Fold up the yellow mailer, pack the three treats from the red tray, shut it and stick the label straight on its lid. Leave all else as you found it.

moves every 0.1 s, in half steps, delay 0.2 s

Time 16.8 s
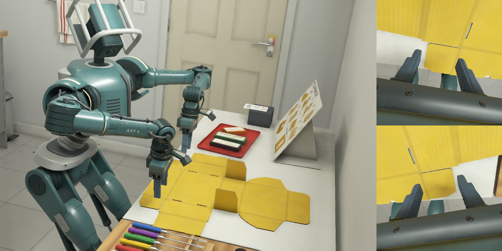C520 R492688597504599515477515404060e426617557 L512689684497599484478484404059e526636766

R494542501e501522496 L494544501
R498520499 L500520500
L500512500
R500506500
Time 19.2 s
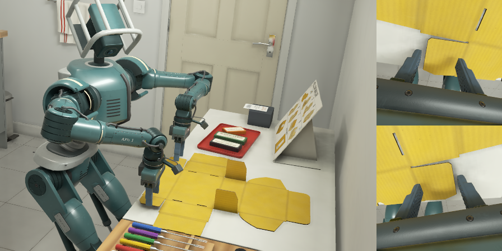C520 R488697599503599514477514404060e424622556 L507698684497599486478486403059e527640763

hold
hold
R503500507 L499500492
R504500515 L496500485
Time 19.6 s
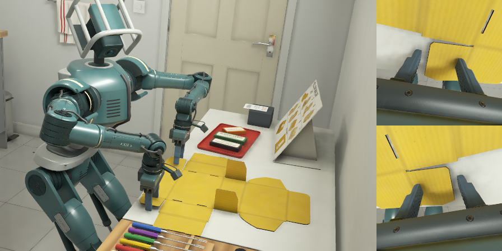C520 R488700599504599515477515404060e423624556 L507700684497599485478484404059e526642765

R505500518 L495500482
R504498515 L497498483
R502482514506500499500 L497480483497500500500
R503462519511500498500 L495460479489500502500
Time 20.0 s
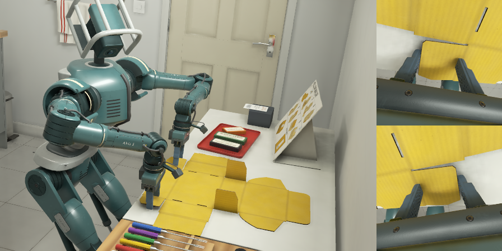C520 R489699601503599514477515404061e425623556 L507700681497599485478485404060e527643762

R507448532518500495500 L493446468481500503500
R510446541523498494500e490490500 L491446457477502506500
R512458552521498495500e505486503 L489456446479502505500
R515470559512500496500 L487470442486500502500
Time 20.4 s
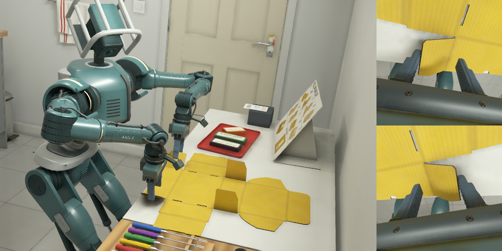C520 R490691606505597522477523405061e424622556 L506691677495597478479477405060e528640762

R514490564 L486492436
R515512562 L486512436
R514532554497500500500 L487532445503500500500e508508430
R511546544494500501500 L491548457507500497500
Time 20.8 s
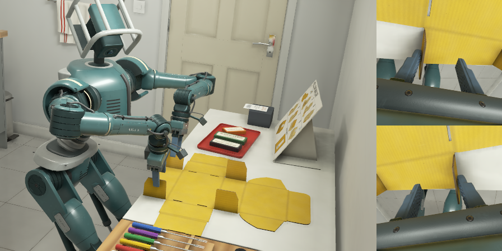C520 R493686618507595529478530407061e428619557 L503687664493595470479469407060e530640753

R505554531494500501500 L493554471507500497500
R503550517496500502500 L495550482
R500530507 L499530492502500501500
R500512503
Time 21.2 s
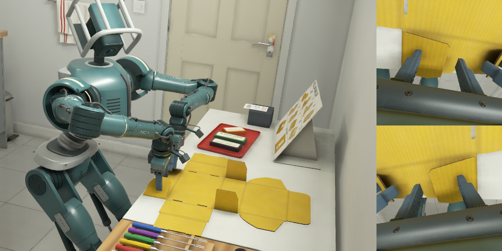C520 R495696627506596526478526406060e441619561 L501697656494597474478474406059e531643740

hold
hold
R499508502503500500500
hold
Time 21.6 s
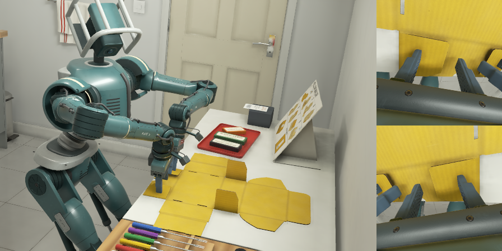C520 R495698627506597524478525406061e443620562 L501698655494597476478475406059e531644738

L501510498497500500500
R498500499 L502502501
R496464485496500502500e484478499 L504466515504500501500
R492424465490500503500e467456499 L508426535511500498500
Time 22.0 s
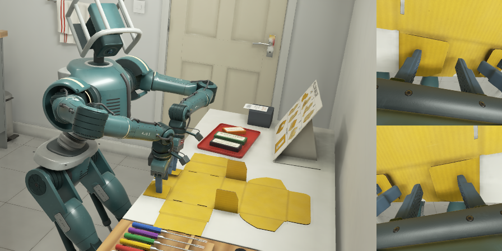C520 R495698627506597524478525406060e443620562 L501698655495597476478475406059e531644738

R490410444486500502500e453458494 L513410555512500496500
R490424424486500502500 L522422574514500498500
R501450408 L540448582
R515472398499500502500 L558470585e483486605
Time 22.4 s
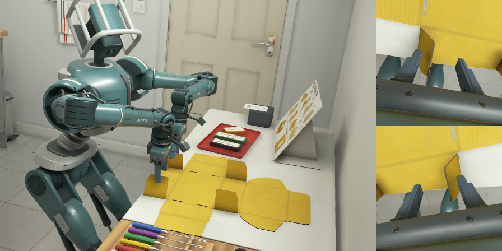C520 R493683618505599516477517404060e437613561 L503684664496599483478483404059e531636742

R528492397502500501500 L570490581497500500500e474500604
R535506398 L575506577e469508593
R540520398 L580520573
R543530401 L581528569
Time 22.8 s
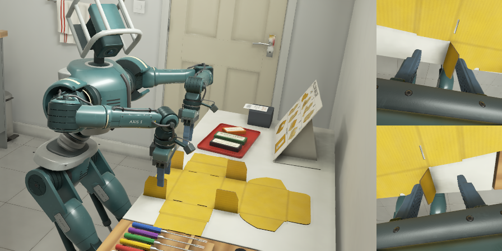C520 R497677596504599516477516404060e427615558 L516678682497599484478484404059e528632762

R545538404 L582536565
R544548413e535514505 L578546559500500500500
R534568438 L556566542
R522582464 L534582524
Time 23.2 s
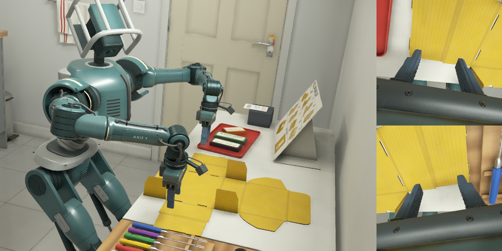C520 R506684575503599516477516404060e429619558 L534685697496599485478484404059e521636777

R511572484 L516570509
R503548495 L505546503
R500522500 L500522500
hold
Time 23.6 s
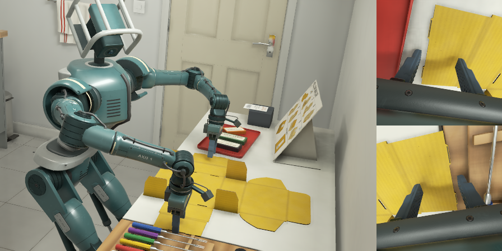C520 R510699568503599515477516404060e435625558 L541700702496599485478484404059e518642781

hold
R502508514493500503500 L498508486508500499500
R506506523487500505500 L496508475514500498500
R506502523484500506500e524480512 L496504475517500497500e528492453
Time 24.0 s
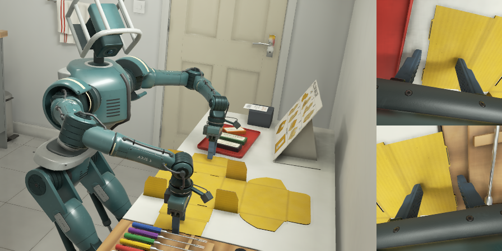C520 R510700568504599513477514404061e436625558 L541701702497599486478486404059e518642781

R504498512482500505500 L498498486518500495500
R503486510489500502500 L496486488510500497500
R504476512 L495476487
R505468518506498499500 L494468484494500501500
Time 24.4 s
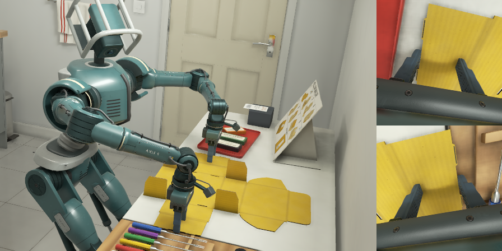C520 R511700570500600500476499403062e440622560 L540701699500600500478501402061e523641772

R505464521510498497500 L494462481490502503500
R506462526512500496500 L493458475488502504500
R507458532515500496500 L493456468485500504500
R511454544518500495500 L489454456483500503500
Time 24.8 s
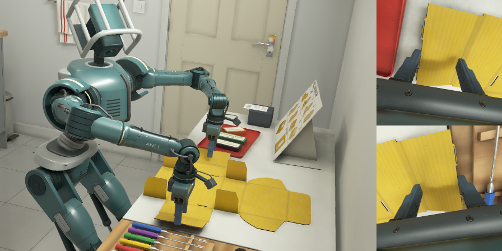C520 R511693572500600501477501403062e439620560 L540694698499600498478498402061e524639771

R513456558518498495500e504484505 L486454444483502503500
R517464570517498497500 L483462430482502505500
R517476570517500497500 L482474429482500505500
R511492547 L487490452
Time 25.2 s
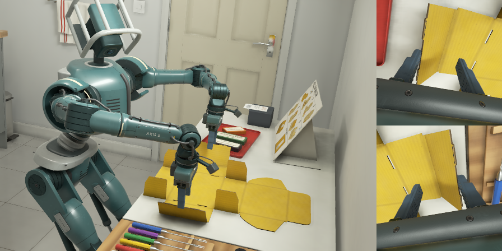C520 R513682580503599510477511403061e438617561 L538683690498599490478490403061e525636769

L495502479
L497506493
R502506504504498501500
hold
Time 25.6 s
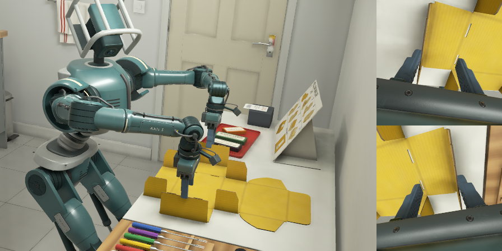C520 R515679587504599515477515404061e440615562 L536680682497599484479484404060e527635764

R500508497 L500508503
R493518468500500500500 L507518532499502502500e488500531
R485528438 L514528561502502501500
R483528430500500500500 L517528570
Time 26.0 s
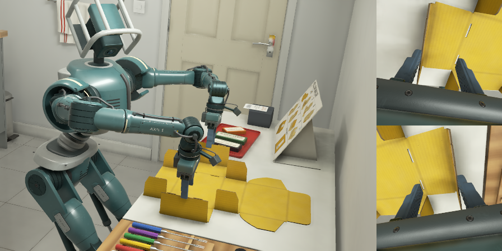C520 R515679586504599516477516404061e440616562 L537681683497599484479484404060e527636764

R486514436 L514512564
R492468463e487488498 L505466538
R498436489 L499434512
R500450500 L500450500
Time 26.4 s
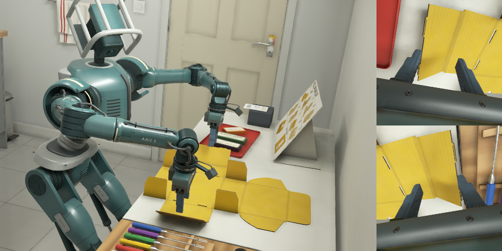C520 R511683572503599515477515404060e435619559 L540684697496599485478485404059e522637776

R499484502
hold
L500500500
R497500508500498500460 L502498497500504500500
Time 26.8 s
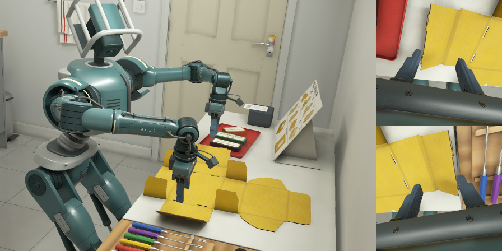C520 R511674572504599515477516404060e434616560 L540675697496599485478485404059e521633776

R483494545495498497460 L513496482501526498500
R466488586489496495460 L523496467502548497500
R457486607487494494460 L529494459503560495500
R456488608487496494463e488472506 L529494459503562495500e524490441
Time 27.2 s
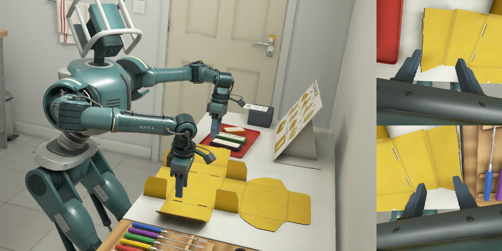C520 R509674579505599512478513403042e433615559 L542675695495599486466485407059e522633774

R457488607487496494500e502466511 L529494459502562497500e520488443
R460490609490496493500e517466517 L529492459502562497500
R466494611492500494500 L530494460503562495500
R468496612493502495500 L531496459503562495500
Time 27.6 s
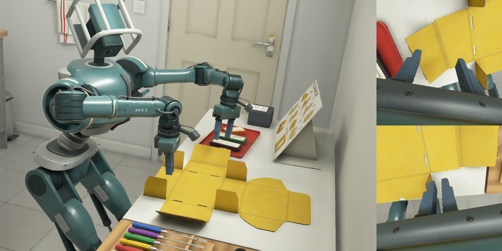C520 R500671602510599502482504402006e430610561 L548673686492599491427488432059e528632762

R472500613495504497500 L531496459501560496500
R477502613495504497500e569454558 L531494459501562496500
R480506616498506496500e574452572 L531496459502562497500
R482508617500508497500 L531498459501562498500
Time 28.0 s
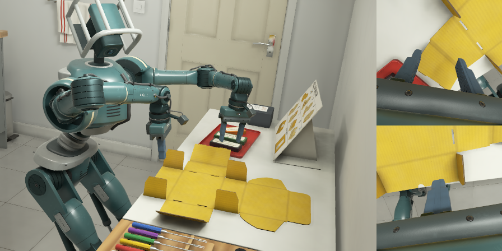C520 R493670627514599497481499402000e440601568 L555672677492600497404492472059e531631748

R485512616500510497500 L534500455501562498500
R487516616501510496500 L535504454500562500500
R489522607501508496500e563480605 L535510454500560503500
R493532597502508494500e555488607 L534518455500558503500
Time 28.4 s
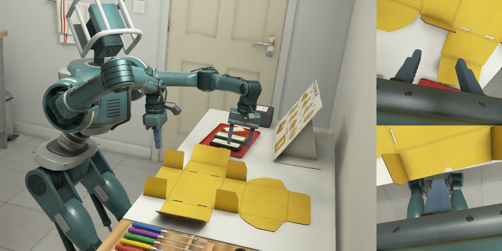C520 R489673653517598494475498403000e457592586 L562672667493600502402492519059e531629733

R501550572500506490500 L523542467500542503500
R507562546500502490500 L510566482500522500500
R515560528499500492500 L498570496e505528503
R519550515500500493500 L489556502500502500500
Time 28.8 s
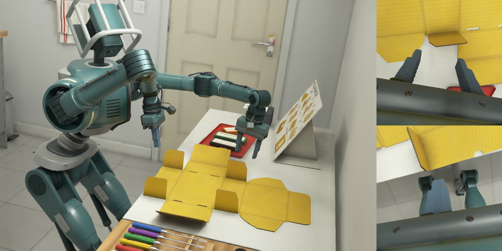C520 R488681671522597492470499405000e470589608 L568679659491599506415489552059e528630716

R513528506501500496500 L490530503
hold
hold
hold
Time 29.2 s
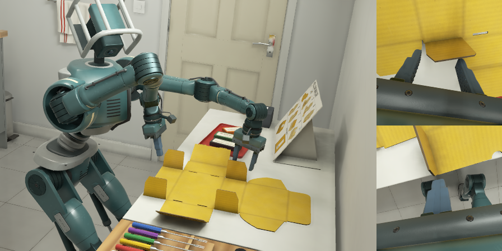C520 R491690674526596492470500405000e476594617 L566689659491599506416489554059e529635717

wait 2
R512506494 L489506502
R524508490500500497500 L476510503
R529492491498496489500 L472494505
R533472491495494479500 L467476506
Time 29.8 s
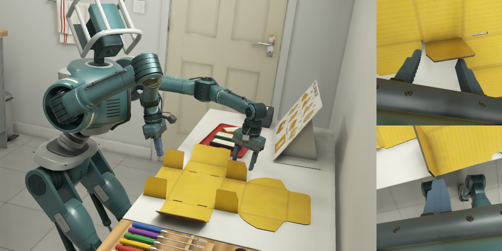C520 R492690673526596492470500405000e476594616 L565689659491599506416489554059e529636718

R542468488492492473500 L458472507
R549472486491492471500e481470513 L454476509
R556476483492490470500 L453480508501496506500
R559482482492486470500 L451486507501490506500
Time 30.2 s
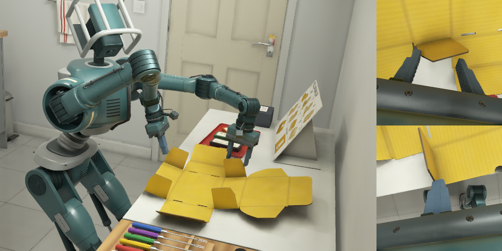C520 R497686672538592491475501403000e473590617 L560684661493600505416492553061e530634724

R560488481493484471500 L449492506504482505500
R558494480495484469500 L448498505504474505500e502496518
R557498481496484471500 L449504503502470504500
R557504481497484473500e506510495 L452508503500472503500
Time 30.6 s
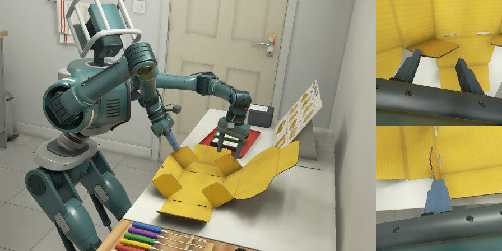C520 R508680669558581492485500401000e470586617 L551679662493600504412492546060e531633730

R550510484496488478500 L454516502500476500500
R539512486497494483500 L455522505499480494500
R521512491499498492500 L460528509499488492500
R509508494 L468532507499496492500
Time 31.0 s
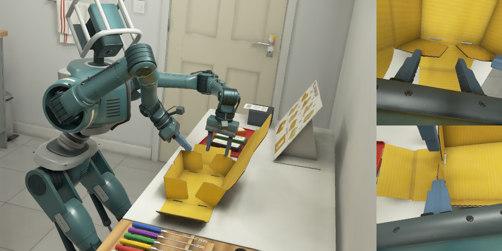C520 R519679666574567498496501400000e471588616 L541679662494600501404493527060e531633734

L482526505
L493520503502500501500
R502506497499500502500
R501506498
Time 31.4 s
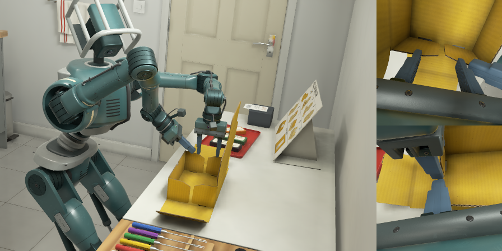C520 R522679665577564498498501400000e472590615 L534682664501600499402502522059e531634738

R498502499 L502514501502500504493
R479478502
R459452503
R450442484501504508500e442446474 L502512501
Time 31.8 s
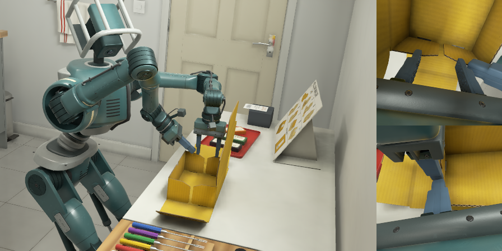C520 R521679665577564498498500400000e472589615 L533682664501600499402502522058e531634738

R452456454502506518500e429450448
R457470419502510526500e418464418
R460480394504512529500e407480399
R464486384506514533500
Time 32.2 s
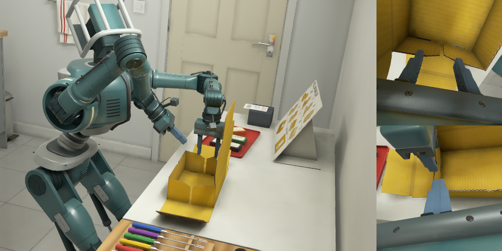C520 R511669661572569497495500400000e461580609 L534682664501600499402501522052e531635738

R468490385506514533500e410526388
R474494384506512533500e420562381
R481500381506510533500e427582388
R487502379505508531500e434590405
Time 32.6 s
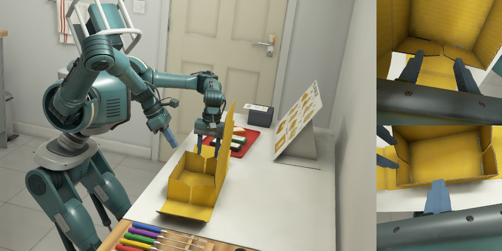C520 R503665637554584494485502401000e440579586 L533682664501600499402501522052e531634738

R494504379508506527500e442582430
R502506379509504526500e453576448
R509508379507502525500e469564464
R515512381508502523500
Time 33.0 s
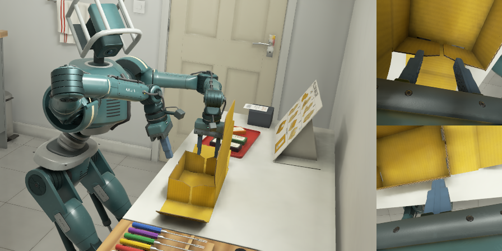C520 R500665611534594496479504402000e425598565 L533682664501600499402501522052e531634738

R521514383511502520500
R524514382511500520500
R524516385510498517500
R525528391511498515500e538514502
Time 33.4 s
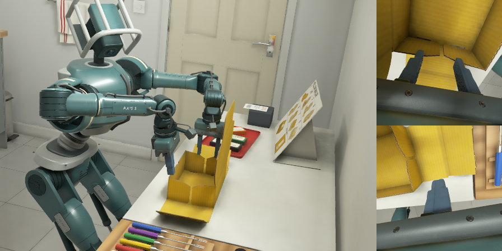C520 R502667585518598504477508403000e421609559 L533682664500600499402501522052e531635738

R523544404512498514500e548516504
R515568440514498508500e537530499
R510592472516500501500e523542494
R505602496517500497500e517546493
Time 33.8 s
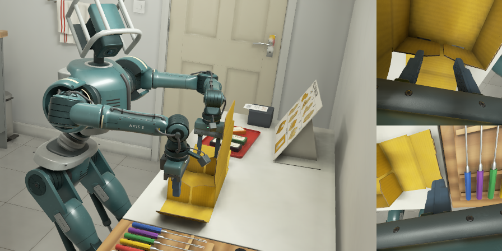C520 R507672562506599514477515404000e429613559 L533682664501600499402501522052e531634738

R506598512518500495500
R510570534529502493500
R514540554539502490500
R516518565533500491500
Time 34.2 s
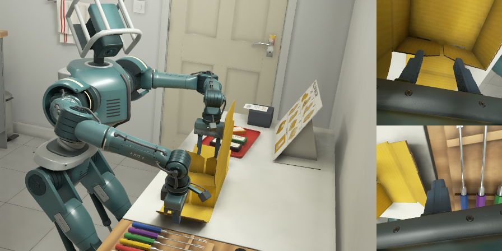C520 R508693560506596528478528407000e433623558 L533682664501600499402501522052e531634738

R518506569522500493500
R517494566512500496500e506498502
R513480555506500499500
R510460541504500501500
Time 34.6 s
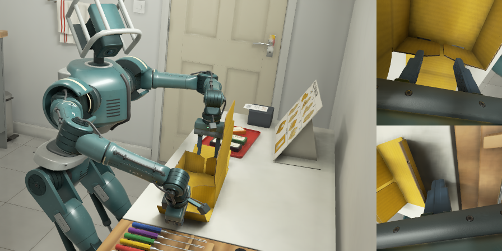C520 R511698573512586549480550416000e434630557 L533682664500600499402501522052e531634738

R510446534506500499500
R511442540506500499500
R510446541506500499500
R507468529
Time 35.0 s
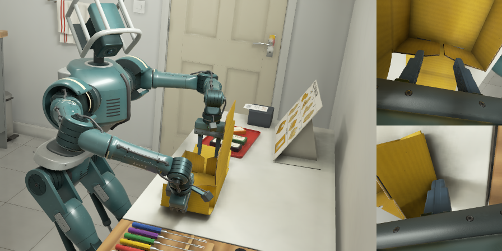C520 R514691582513584552480554418000e434626557 L534682664501600499402501522052e531634738

hold
R502500504
hold
R502502501
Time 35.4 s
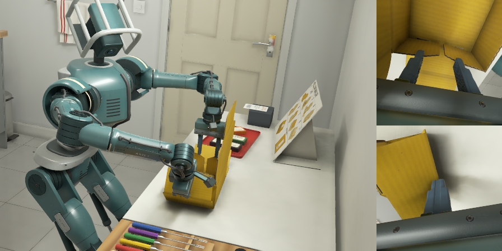C520 R515683588513583554480556419000e434624558 L534682664500600499402501522052e531634738

R502502501500500500540
R506494519500500500540e505490503
R512484542503500500540e513484506
R515484559503498500540
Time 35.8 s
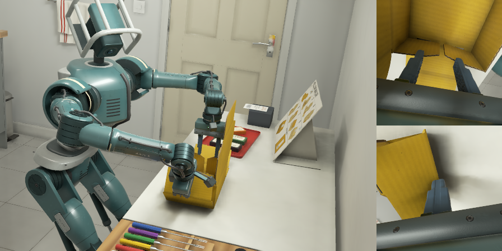C520 R515683588513583554480556420000e434624558 L534682664500600499402501522052e531634738

R517492563502500501540
R515498555499500502535
R512502542496500499500
R509504533494500501500
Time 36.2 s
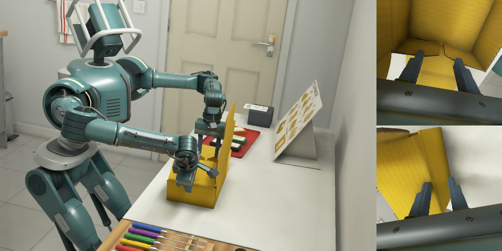C520 R518680599513582556480557420034e437622559 L534682664500600499402501522052e531634738

R507506529493500503500
R507512522483500503500e521476515
R506520516469500503500e528462522
R508524510458500500500e531454529
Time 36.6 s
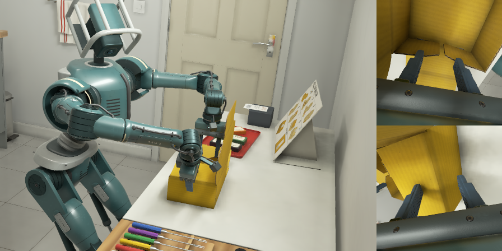C520 R520680607513584552480554418060e441620561 L534682664500600499402501522052e531634738

R508526506453502497500e533458530
R509528501454504492500e529472525
R510528497456504486500e526480523
R510536492459506479500e518496513
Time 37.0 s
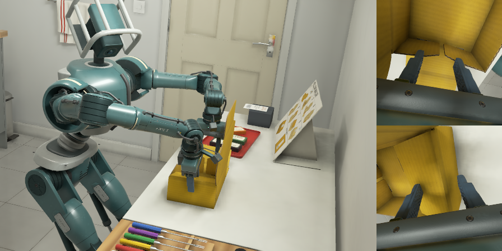C520 R521684610513595527479529407061e447611567 L534682664500600499402501522052e531634738

R511542488463506472500e512516501
R508532489477504477500e505520496
R505512493491502489500e501510498
R502502497
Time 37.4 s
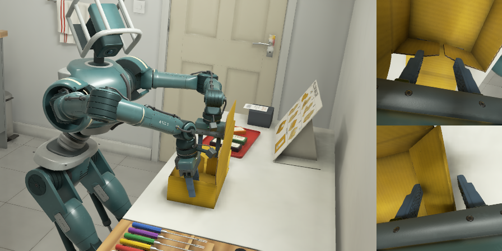C520 R523692609528596496477503403061e451610569 L534682664500600499402501522052e531634738

hold
R502500497500500500460
R502502494500500500460
R500506490500500500460
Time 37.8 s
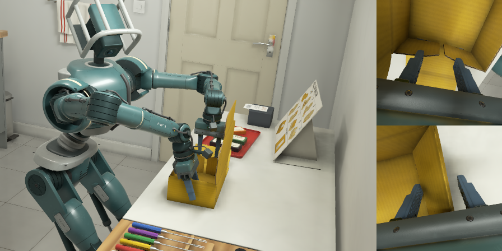C520 R523693608533594492477500403061e451612569 L534682664500600499402501522052e531635738

R498508489499500502460
R496508485497502500460
R497510483
R498510486e492514490
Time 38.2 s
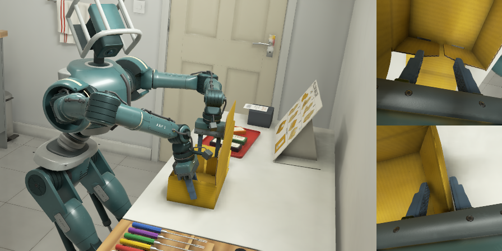C520 R523694607533594493477501403033e450612568 L534682664501600499402501522052e531634738

R497510493e494516491
hold
hold
hold
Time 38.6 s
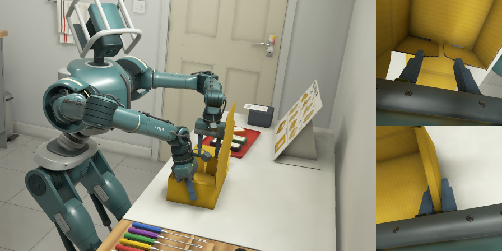C520 R523694604534594492477500403009e449614567 L534682664500600499402501522052e531634738

R500506500502500501500
hold
hold
hold
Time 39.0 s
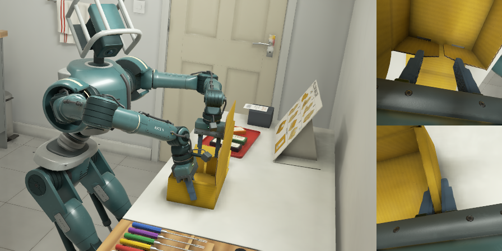C520 R523695604534594492477500403008e449614567 L534682664500600499402501522052e531635738

hold
L490482510502494501460
L484452523502486501460
L490442546500466500460
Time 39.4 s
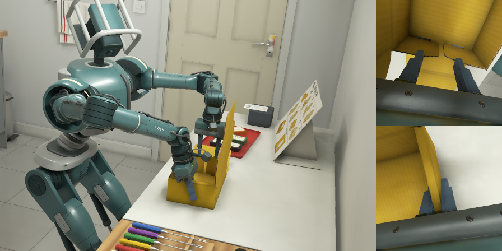C520 R523695604534594491477499403008e449614567 L534682664500600499402501522052e531635738

L499456568500448500460e494474561
R500506500 L507470578500438503500e490484574
L512480574500436503500e487492571
L515488569498436503500e482494571
